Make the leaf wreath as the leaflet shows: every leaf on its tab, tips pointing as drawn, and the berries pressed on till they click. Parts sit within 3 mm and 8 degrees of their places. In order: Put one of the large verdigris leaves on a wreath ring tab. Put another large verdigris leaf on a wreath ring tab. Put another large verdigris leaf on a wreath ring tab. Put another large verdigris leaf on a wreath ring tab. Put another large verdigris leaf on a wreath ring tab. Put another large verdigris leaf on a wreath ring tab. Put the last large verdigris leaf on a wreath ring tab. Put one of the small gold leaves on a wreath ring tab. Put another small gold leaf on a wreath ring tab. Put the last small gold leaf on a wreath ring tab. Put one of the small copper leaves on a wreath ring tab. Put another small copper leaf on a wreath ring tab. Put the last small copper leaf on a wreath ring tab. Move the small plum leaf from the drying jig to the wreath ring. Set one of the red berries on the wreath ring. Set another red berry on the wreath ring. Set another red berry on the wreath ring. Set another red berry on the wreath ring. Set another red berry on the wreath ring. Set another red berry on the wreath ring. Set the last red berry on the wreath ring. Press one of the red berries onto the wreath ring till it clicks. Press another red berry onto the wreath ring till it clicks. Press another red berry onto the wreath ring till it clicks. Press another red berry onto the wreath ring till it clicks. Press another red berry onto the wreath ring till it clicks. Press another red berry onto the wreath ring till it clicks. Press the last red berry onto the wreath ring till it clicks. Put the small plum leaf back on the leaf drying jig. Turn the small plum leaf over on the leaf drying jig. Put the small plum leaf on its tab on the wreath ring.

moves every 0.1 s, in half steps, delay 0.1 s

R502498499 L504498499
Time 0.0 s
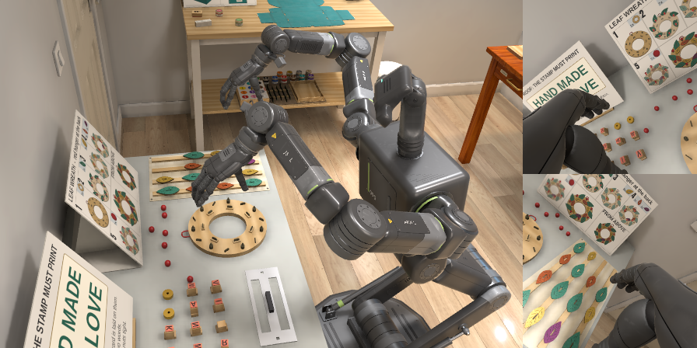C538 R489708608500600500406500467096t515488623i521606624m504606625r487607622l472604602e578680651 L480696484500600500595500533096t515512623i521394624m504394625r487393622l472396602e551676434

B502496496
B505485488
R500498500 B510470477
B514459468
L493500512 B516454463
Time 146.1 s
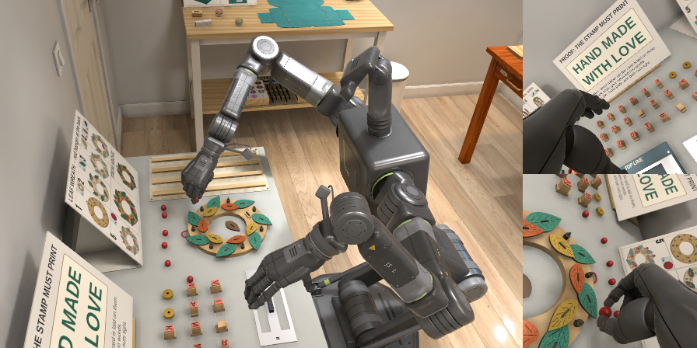C538 R461749540480598506456497410003t515534625i516562626m507544570r490541562l479540556e503675627 L514696411497600500598502518096t515512623i521394624m504394625r487393622l472396602e594703409

R597504553
R579512544
R557516533
R533518520e507508517
R515520510e499506504
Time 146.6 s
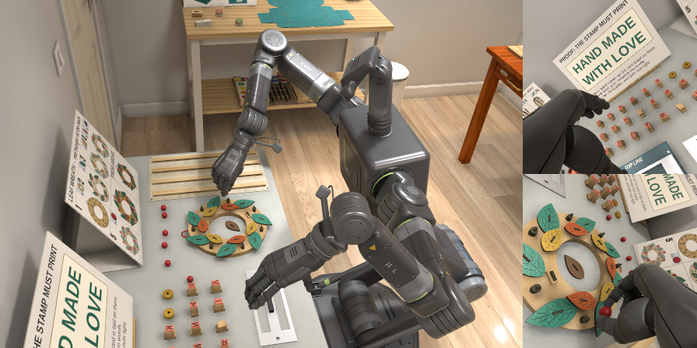C538 R480751550480598507456497410003t515534625i516562626m507544570r490541562l479540556e510676642 L514696411497600500598503518096t515512623i521394624m504394625r487393622l472396602e594703409

R503516503
hold
hold
hold
R501498504
R502502506
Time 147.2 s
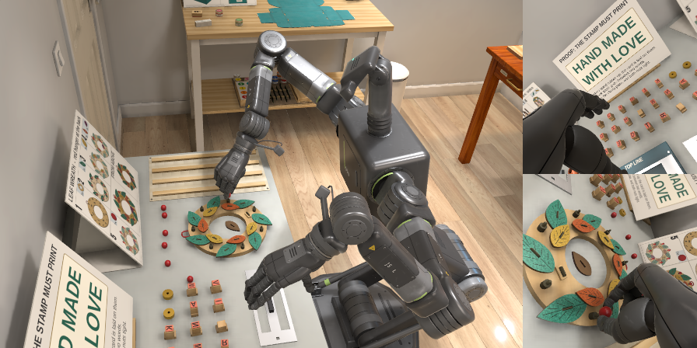C538 R481754551480598507456498410003t515534625i516562626m507544570r490541562l479540556e509678642 L514696411498600500598502518096t515512623i521394624m504394625r487393622l472396602e594703409

R504506505
R504508505
R503510503
R501512502
hold
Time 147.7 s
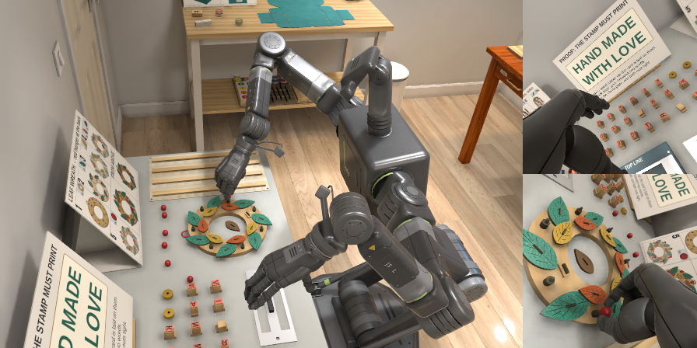C538 R481756551480598507456497410003t515534625i516562626m507544570r490541562l479540556e509679643 L514696411497600500598503518096t515512623i521394624m504394625r487393622l472396602e594703409

hold
hold
Rt501503499i500496499r500500499l500500499
Rt500501500i500499500l500500499
Rt500499500i500501500r500500501l500500501
Rt500499500i500501500r500500501l500500501
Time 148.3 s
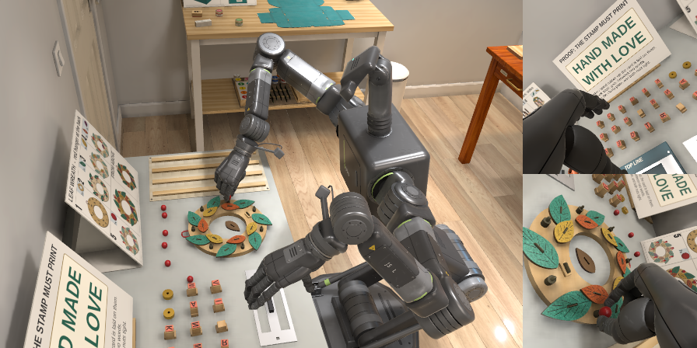C538 R481757551480598507456498410004t516534625i515562626m507544570r490541562l479540556e508680643 L514696411497600500598503518096t515512623i521394624m504394625r487393622l472396602e594703409

Rt500498500i500502500
Rt500498500i500503500
Rt500494500i500505500m500500501
Rt500494500m500500502r500500502l500500501
Rl500499502
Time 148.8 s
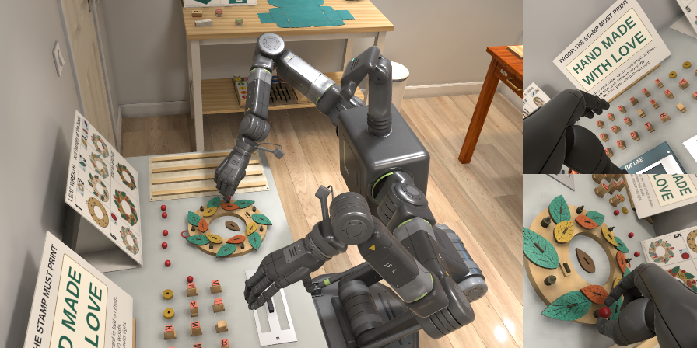C538 R481757551480598507456498410010t515530625i516566626m507544570r490541563l479540557e508680643 L514696411498600500598502518096t515512623i521394624m504394625r487393622l472396602e594703409

Rt500498499i500500499m499500502l500499502
Rm499500502r500499502
Rm500500502
R502496501i499500500m500500502l501500501
R501480502498500499500
R499464502496500495500e512492513
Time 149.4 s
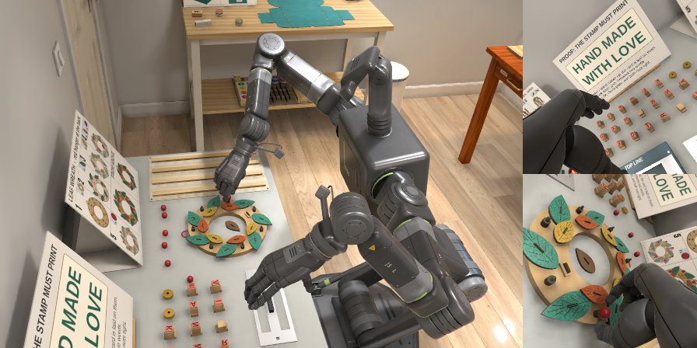C538 R481757551480598507456498410015t515526624i515568625m506544574r491540566l479539559e508680643 L514696411498600500598502518096t515512623i521394624m504394625r487393622l472396602e594703409

R486458502496504493500e510498512
R470466498495510491500
R442478494495518491500
R416484491496524493500
R397492488496530493500
